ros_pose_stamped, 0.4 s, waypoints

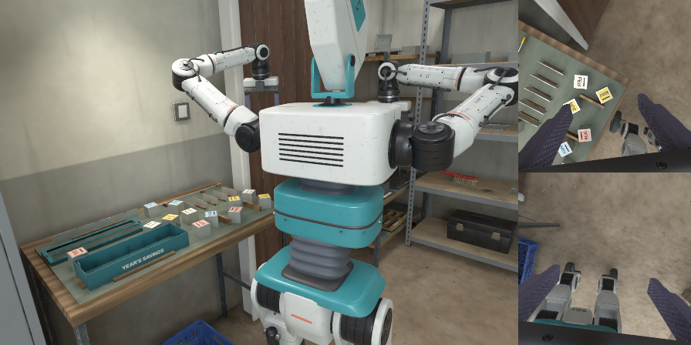R 367 -66 279, 0 0 -100, 0 -100 0, 128. L 347 401 369, 12 6 -99, 44 -90 0, 95. Base. Camera -773 -347 566, 78 55 -29, 56 -83 -6
right_pose: {position: {x: 0.3672, y: -0.0661, z: 0.2785}, orientation: {x: -1.000, y: 0.000, z: 0.000, w: 0.000}}
right_gripper: {position: 0.1280}
left_pose: {position: {x: 0.3472, y: 0.4006, z: 0.3691}, orientation: {x: -0.972, y: -0.224, z: -0.065, w: 0.014}}
left_gripper: {position: 0.0951}
base: {forward: 0.0000, left: 0.0000, turn_left: 0.000}

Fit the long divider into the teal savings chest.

right_pose: {position: {x: 0.3678, y: -0.0654, z: 0.2786}, orientation: {x: -1.000, y: 0.000, z: 0.000, w: 0.000}}
left_pose: {position: {x: 0.3462, y: 0.4006, z: 0.3692}, orientation: {x: -0.972, y: -0.224, z: -0.064, w: 0.015}}
base: {forward: 0.0418, left: 0.0052, turn_left: 0.241}
